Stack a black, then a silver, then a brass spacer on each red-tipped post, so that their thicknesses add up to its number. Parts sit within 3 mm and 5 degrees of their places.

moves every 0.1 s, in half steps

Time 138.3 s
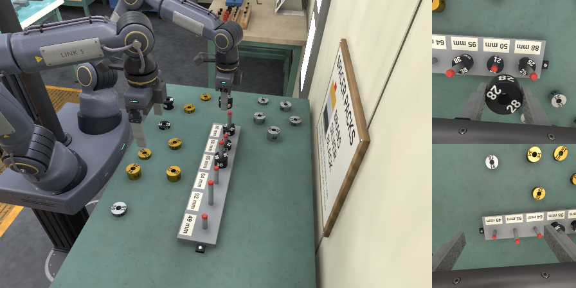C542 R460629404500600500519500598110e384577387 L508660471500600500524500597045e442586511

L479484394500506500500
L480504396500506500500
L481520397499506498500
L482540402497506499500
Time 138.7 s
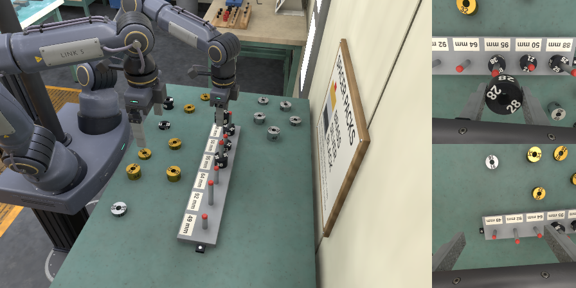C542 R460629404500600500519500598110e384577387 L504660449500600501528499596045e445590499

L482554411
L483568420500504500500
L486572429
L489564446500504500500
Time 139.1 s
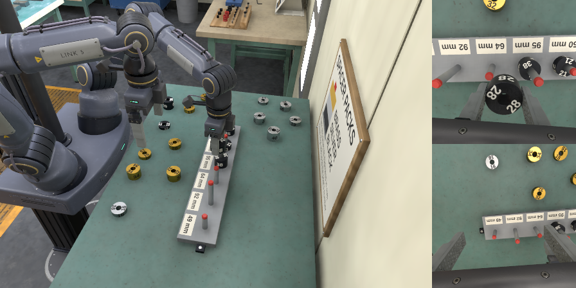C542 R460629404500600500519500598110e384577387 L501674432500600500531500595045e448597487

L491550461
L496524481
hold
hold
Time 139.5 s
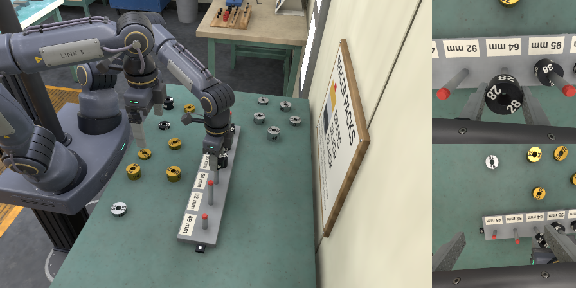C542 R460629404500600500519500598110e384577387 L500681426500600500532500595045e449601482

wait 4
L498496504
hold
hold
L499496503
hold
L499502503
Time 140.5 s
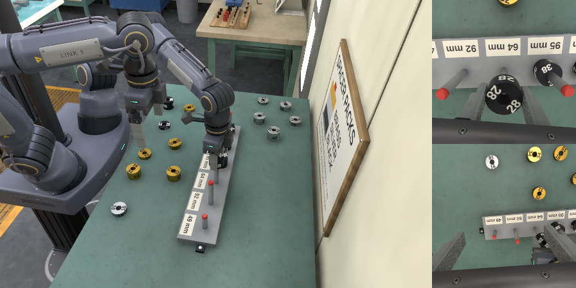C542 R460629404500600500519500598110e384577387 L500681427500600500532500595045e449601483

L499512503
L499520503
L498520501
L498522501499500498500
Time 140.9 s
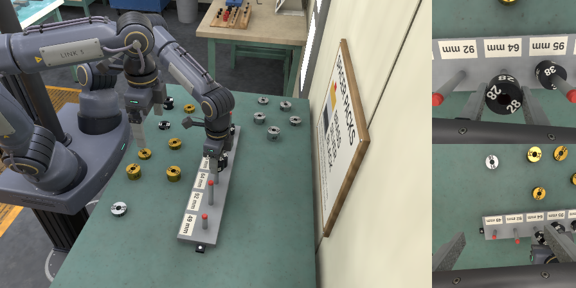C542 R460629404500600500519500598110e384577387 L500685427500600500532500595045e450602482

L497526502
L499538503
L499552503
L499556503
